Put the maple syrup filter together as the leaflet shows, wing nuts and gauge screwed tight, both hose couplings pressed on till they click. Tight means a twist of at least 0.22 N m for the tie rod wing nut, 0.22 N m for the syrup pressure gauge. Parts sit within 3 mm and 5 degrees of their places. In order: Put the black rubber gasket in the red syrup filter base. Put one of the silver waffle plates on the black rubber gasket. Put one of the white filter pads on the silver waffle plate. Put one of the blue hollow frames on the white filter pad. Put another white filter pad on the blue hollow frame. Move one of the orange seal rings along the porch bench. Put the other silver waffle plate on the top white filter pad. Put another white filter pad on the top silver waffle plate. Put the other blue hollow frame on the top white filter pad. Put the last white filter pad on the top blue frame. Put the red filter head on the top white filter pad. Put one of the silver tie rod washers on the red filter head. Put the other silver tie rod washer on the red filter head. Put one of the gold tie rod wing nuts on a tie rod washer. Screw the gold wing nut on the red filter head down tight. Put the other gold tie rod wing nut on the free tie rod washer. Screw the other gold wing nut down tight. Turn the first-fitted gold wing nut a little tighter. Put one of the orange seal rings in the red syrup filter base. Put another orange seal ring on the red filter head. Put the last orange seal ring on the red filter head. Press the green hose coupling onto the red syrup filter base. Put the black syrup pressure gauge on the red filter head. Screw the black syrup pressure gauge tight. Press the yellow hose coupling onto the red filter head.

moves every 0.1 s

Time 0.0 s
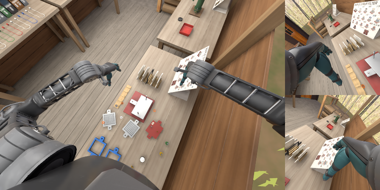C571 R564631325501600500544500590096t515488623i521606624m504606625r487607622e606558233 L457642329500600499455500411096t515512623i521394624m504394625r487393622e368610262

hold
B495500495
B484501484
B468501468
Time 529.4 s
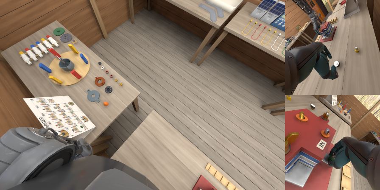C571 R628719146500600500427500568014t515532624i523561624m506560624r490543556e613593147 L497696147499600500401499512018t517476607i517430608m506457574r490460566e419647225

R499500500
R500499500
R500497500
hold
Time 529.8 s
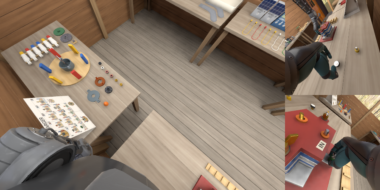C571 R628719146500600500427500568014t515531624i523561624m506560625r490543556e613592147 L497696147499600500401499512018t517476607i517430608m506457574r490460566e419647225

R500497500
hold
R500497500
hold
hold
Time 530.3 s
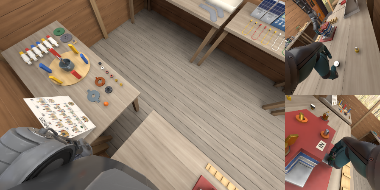C571 R628719146500600500427500568014t515531624i523561624m506560625r490543556e613592147 L497696147499600500401499512018t517476607i517430608m506457574r490460566e419647225

Rt502526490i498486495
R500498500t501513496i499493498m500493497
Rt500499500i500501500m500501500
R500499500t500498500i500503500m500503500
Rt500496500i500505500m500505500
Rt500490500i500512500m500513500r500499503
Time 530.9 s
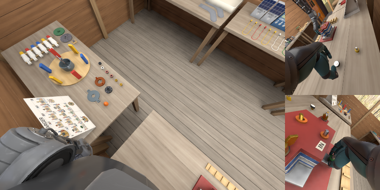C571 R628719146500600500427500568019t515529624i524564625m506562625r490543556e613591147 L497696147499600500401499512018t517476607i517430608m506457574r490460566e419647225

Rt500490500m500512500r500499505
Rt500494500i500506501m500508500r500499505
R500499500r500499505
R500493500r500499505
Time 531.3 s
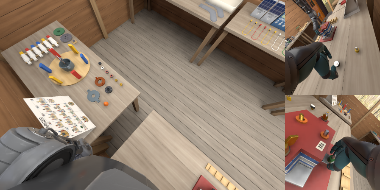C571 R628718146500600500427500568039t515520624i524574626m506574625r490542561e613591147 L497696147499600500401499512018t517476607i517430608m506457574r490460566e419647225

R500486500r500498504
R501477500r500499503
R500469500
R500460499
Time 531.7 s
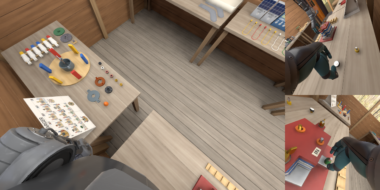C571 R628709146501600500426500568039t515520624i524573626m506574625r490540566e616581146 L497696147499600500401499512018t517476607i517430608m506457574r490460566e419647225

R500456499
R501463500
R500475500
R499487500
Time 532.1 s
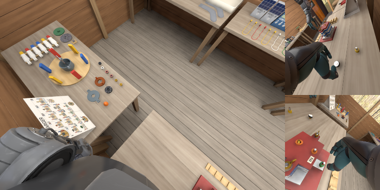C571 R628694146501600500427500568039t515520624i524573626m506574625r490540566e617565148 L497696147499600500401499512018t517476607i517430608m506457574r490460566e419647225

R500494500
R500498500
hold
hold
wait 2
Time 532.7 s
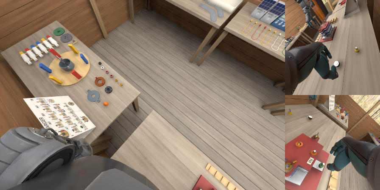C571 R628693146500600500427500568039t515520624i524573626m506574625r490540566e618564148 L497696147499600500401499512018t517476607i517430608m506457574r490460566e419647225

B501504500
B504515500
B508528500
B510533500
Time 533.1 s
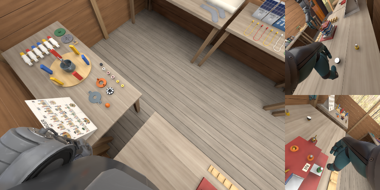C571 R623691150500600500428500569039t515520624i524573626m506574625r490540566e614562150 L492695153499600500401499513018t517476607i517430608m506457574r490460566e416646230

B508525500
hold
hold
hold
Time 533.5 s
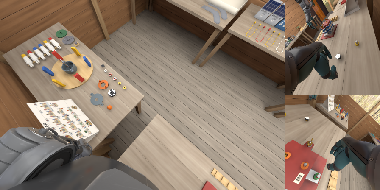C570 R626691144500600500427500568039t515520624i524573626m506574625r490540566e615563147 L495695147499600499401500513018t517476607i517430608m506457574r490460566e417646226

hold
hold
hold
hold
hold
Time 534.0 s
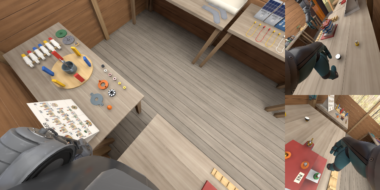C570 R626692145500600500427500568039t515520624i524573626m506574625r490540566e615563147 L495695147499600500401499513018t517476607i517430608m506457574r490460566e418646226

R486501499500502500500t500492500i500508500m500508500
R469501498500504500500
R451503497500507500500m500506500
R441504497500508500500
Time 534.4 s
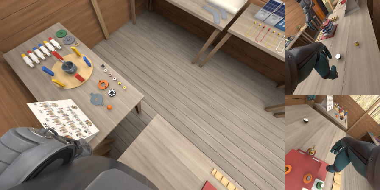C570 R614692144500600500431500572053t515513624i524581626m506581625r490540566e615560147 L495695147499600500401499513018t517476607i517430608m506457574r490460566e418646226

R436506497500509500500
R435508497500509500500
R434510497500509501500
R435511496500509501500
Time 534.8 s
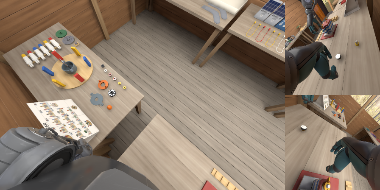C570 R587696143500600500441500581054t515512624i524581626m506581625r490540566e615562145 L495695147499600500401499513018t517476607i517430608m506457574r490460566e418646226

R435513496500509500500
R435514496500509500500
R436515497500509500500
R437517497500509500500
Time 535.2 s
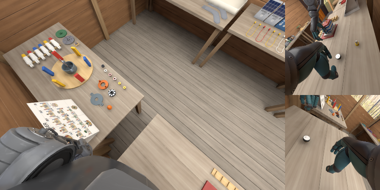C570 R560702142500600500453500588054t515512624i524581626m506581625r490540566e613577142 L495695147499600500401499513018t517476607i517430608m506457574r490460566e418646226

R437519497500509500500
R437519497500508500500
R439520497499508500500
R443520497499508500500
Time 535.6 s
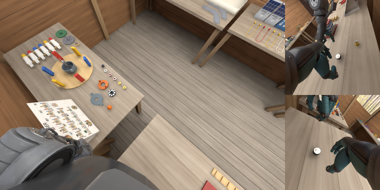C570 R533710141500600500464500593054t515512624i524581626m506581625r490540566e603598138 L495695147499600500401499513018t517476607i517430608m506457574r490460566e418646226

R455515498500506500500e473537494
R470510499500504500500
R486506500
R494503499500501500500
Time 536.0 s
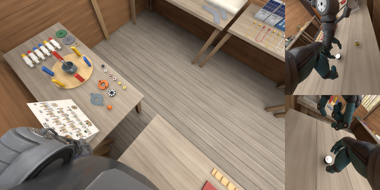C570 R519715140500600500470500596054t515512624i524581626m506581625r490540566e594609136 L495695147499600500401499513018t517476607i517430608m506457574r490460566e418646225

hold
hold
hold
hold
hold
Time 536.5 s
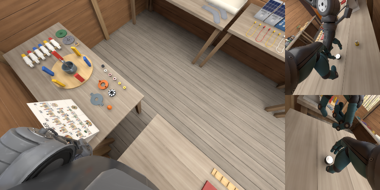C570 R519715140500600500471500596054t515512624i524581626m506581625r490540566e594610136 L495695147499600500401499513018t517476607i517430608m506457574r490460566e418646226

R501506505
R502512509
R502516510
R501517506
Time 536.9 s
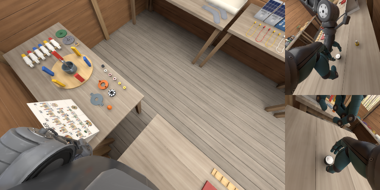C570 R519720143500600500471500596054t515512624i524581626m506581625r490540566e593612136 L495695147499600500401499513018t517476607i517430608m506457574r490460566e418646226

R500516503
R500513501
R500510500
R500508500t500506500i500495500m500495500
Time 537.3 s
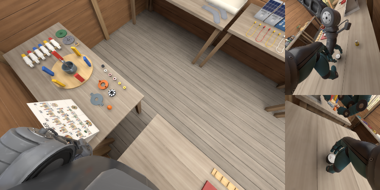C570 R519725143500600500471500596054t515512624i524581626m506581625r490540566e591615137 L495695147499600500401499513018t517476607i517430608m506457574r490460566e418646226

R500505500
R500503500i500495500m500495500
Rt500504500i500494500m500495500
Rt500504500i500494500m500495500
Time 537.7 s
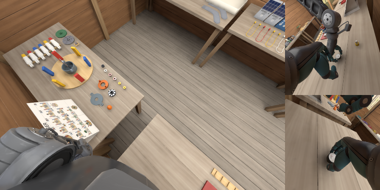C570 R520727143500600500471500596041t515518624i524574626m506574625r490540566e590616137 L495695147499600500401499513018t517476607i517430608m506457574r490460566e418646226

Ri500494500m500495500
Rt500504500i500494500m500495500
Rt500504500i500494500m500495500
Rt500499500i500499499m500495500
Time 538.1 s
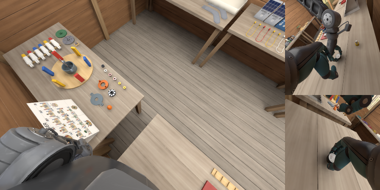C570 R520727143500600500471500596033t515521625i524569626m506569626r490540566e590616137 L495695147499600500401499513018t517476607i517430608m506457574r490460566e418646226

Rt500501500i500497499m500499500
Rt501508499i499495499m500498499r500500499
Rt501516497i499492499m500496498r500500497
Rt502520495i499490498m500493497
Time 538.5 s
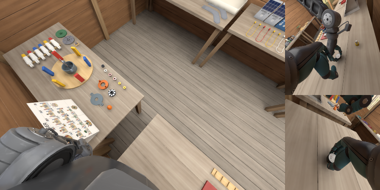C570 R520727143500600500471500596031t515521624i524568626m506568625r490540564e590616137 L495695147499600500401499513018t517476607i517430608m506457574r490460566e418646226

Rr500500497
Ri499489497m500492497r500500497
R500496501t502518496
R500491500r500500497
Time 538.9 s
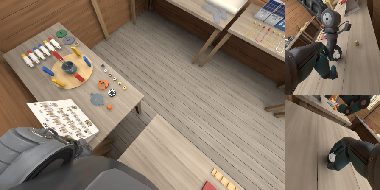C570 R520726144500600500471500596031t515522624i525568626m507568625r490540561e590615137 L495695147499600500401499513018t517476607i517430608m506457574r490460566e418646226

R500485500
R500480500i498489497r500501497
R500469500
R500459499
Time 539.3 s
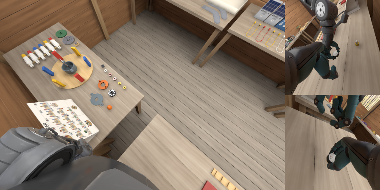C570 R519715144500600500471500596031t515522624i524567626m507568625r490541558e594610136 L495695147499600500401499513018t517476607i517430608m506457574r490460566e418646226

R500453499r500501498
R501452500e518473500
R500452500e516474501
R500455500
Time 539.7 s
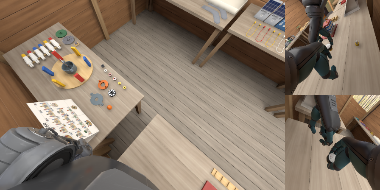C570 R520695144500600500471500596031t515522624i524567626m507568625r490542556e601598135 L495695147499600500401499513018t517476607i517430608m506457574r490460566e417646226

R500463499
R500474500
R500487500
hold
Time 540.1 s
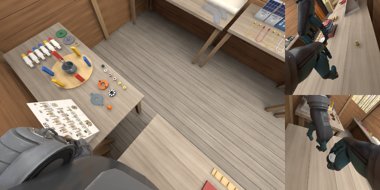C570 R520685143500600500471500596031t515522624i524567626m507568625r490542556e604592135 L495695147499600500401499513018t517476607i517430608m506457574r490460566e417646226

hold
R500500500
L500499500
R500495500e500495501 L500495500e500495500
R500487500e500487501 L500487500e500487500
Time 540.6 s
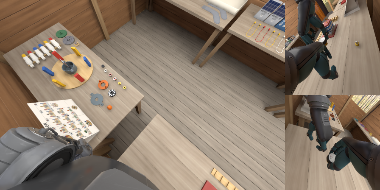C570 R520684143500600500471500596031t515522624i524567626m507568625r490542556e604592135 L495694147499600500401499513018t517476607i517430608m506457574r490460566e417646226

R500479500e501479500 L500479500e500480500
R500474500e501476500 L500475500e499478499
R500475500e501476500 L500475500e499478499
R500477500e501477500 L500476500e500479500
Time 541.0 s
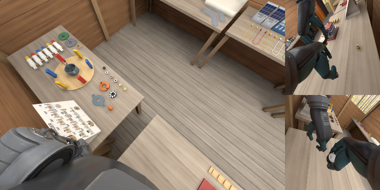C570 R522683142500600500470500595031t515522624i524567626m507568625r490542556e608591135 L498693146499600500401499512018t517476607i517430608m506457574r490460566e419647223

R500479500e500479500 L500479500e500479500
R500483500e499482500 L500484500e501479500
Re499489500 L500492500e501485501
R500498500t503518496m499492498r499501500
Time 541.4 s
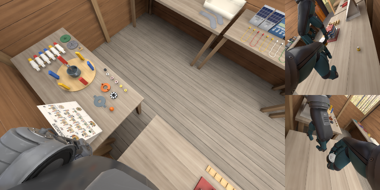C570 R523684146500600501470500595031t515522624i524567626m507568625r490542556e608590138 L498694149499600500401499512018t517476607i517430608m506457574r490460566e420645227

hold
hold
R500499500
hold
B499498505
